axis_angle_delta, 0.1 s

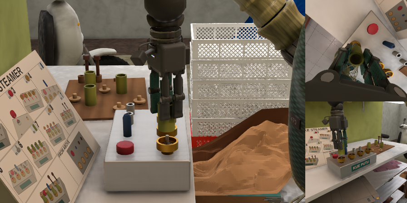R 550 113 185, 0 -1 -100, 25 -97 1, 34. Camera 732 1112 581, -14 -92 -35, -99 16 -2

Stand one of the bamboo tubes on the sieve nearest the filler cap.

position: 0.0 0.4 -0.5; rotation: 0.99 -0.06 0.14 0.4; gripper: 3.2
